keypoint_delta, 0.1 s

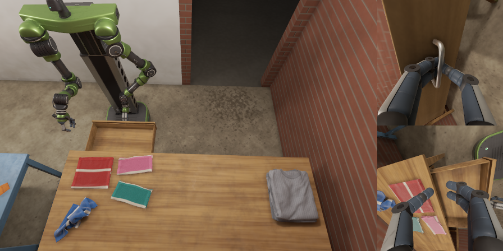R -862 1318 653, 1 98 -21, 18 21 96, 24, tips 0 -21 145, 12 20 146, -12 20 147. L -567 1611 855, -2 45 -89, 1 89 45, 0, tips 0 3 143, 12 0 145, -12 0 145. Base. Camera 2293, 0 89 46, 100 0 0

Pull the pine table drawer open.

R500500500501501505499499496t500500500i500500500m500500500 L499498508501499501501499501t500479487i500515492m500516490 B500500500
